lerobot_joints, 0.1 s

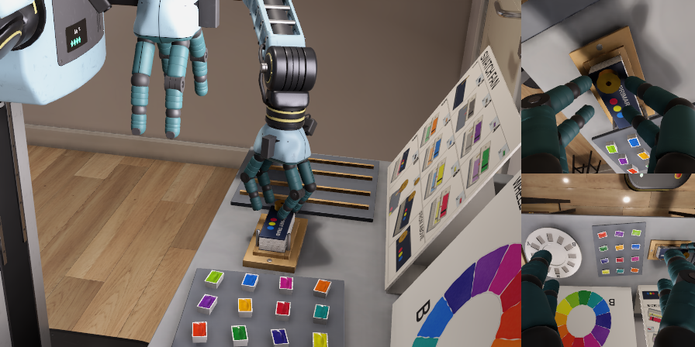R joints 139 79 -110 115 -69 112 129, 366 -348 320, 0 0 -100, 0 100 0, 112, tips 19 -66 131, 19 66 131, -19 66 131, -19 -66 131. L joints 95 -4 -113 69 -72 67 43, 460 -91 63, -4 -8 -100, 90 -44 0, 33, tips 19 24 131, 19 -24 131, -19 -23 131, -19 24 131. Torso joints 637. Base. Camera 579 -1092 611, -13 89 -44, 99 16 3
{"right_j1.pos": 139.1, "right_j2.pos": 78.8, "right_j3.pos": -109.5, "right_j4.pos": 115.1, "right_j5.pos": -68.8, "right_j6.pos": 111.8, "right_j7.pos": 128.8, "right_grip.pos": 100, "right_thumb_x.pos": 18.6, "right_thumb_y.pos": -65.9, "right_thumb_z.pos": 131.2, "right_index_x.pos": 18.6, "right_index_y.pos": 65.7, "right_index_z.pos": 131.2, "right_middle_x.pos": -18.6, "right_middle_y.pos": 65.7, "right_middle_z.pos": 131.2, "right_ring_x.pos": -18.6, "right_ring_y.pos": -65.7, "right_ring_z.pos": 131.2, "left_j1.pos": 95.2, "left_j2.pos": -4.3, "left_j3.pos": -112.8, "left_j4.pos": 68.9, "left_j5.pos": -72.2, "left_j6.pos": 67.1, "left_j7.pos": 42.5, "left_grip.pos": 29, "left_thumb_x.pos": 18.8, "left_thumb_y.pos": 24.4, "left_thumb_z.pos": 130.6, "left_index_x.pos": 18.6, "left_index_y.pos": -24.4, "left_index_z.pos": 131.1, "left_middle_x.pos": -18.6, "left_middle_y.pos": -23.5, "left_middle_z.pos": 131.2, "left_ring_x.pos": -18.6, "left_ring_y.pos": 23.9, "left_ring_z.pos": 130.9, "t1.pos": 637.3, "forward.pos": 0.0, "left.pos": 0.0, "turn_left.pos": 0.0}

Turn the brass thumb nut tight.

{"right_j1.pos": 139.0, "right_j2.pos": 78.8, "right_j3.pos": -109.5, "right_j4.pos": 115.1, "right_j5.pos": -68.8, "right_j6.pos": 111.8, "right_j7.pos": 128.8, "right_grip.pos": 100, "right_thumb_x.pos": 18.6, "right_thumb_y.pos": -65.8, "right_thumb_z.pos": 131.2, "right_index_x.pos": 18.6, "right_index_y.pos": 65.7, "right_index_z.pos": 131.2, "right_middle_x.pos": -18.6, "right_middle_y.pos": 65.7, "right_middle_z.pos": 131.2, "right_ring_x.pos": -18.6, "right_ring_y.pos": -65.7, "right_ring_z.pos": 131.2, "left_j1.pos": 97.6, "left_j2.pos": -5.3, "left_j3.pos": -116.0, "left_j4.pos": 69.2, "left_j5.pos": -71.5, "left_j6.pos": 63.2, "left_j7.pos": 81.8, "left_grip.pos": 29, "left_thumb_x.pos": 18.8, "left_thumb_y.pos": 24.5, "left_thumb_z.pos": 130.6, "left_index_x.pos": 18.6, "left_index_y.pos": -24.1, "left_index_z.pos": 131.0, "left_middle_x.pos": -18.6, "left_middle_y.pos": -23.7, "left_middle_z.pos": 131.3, "left_ring_x.pos": -18.6, "left_ring_y.pos": 23.7, "left_ring_z.pos": 131.0, "t1.pos": 637.3, "forward.pos": 0.1, "left.pos": 0.0, "turn_left.pos": 0.0}
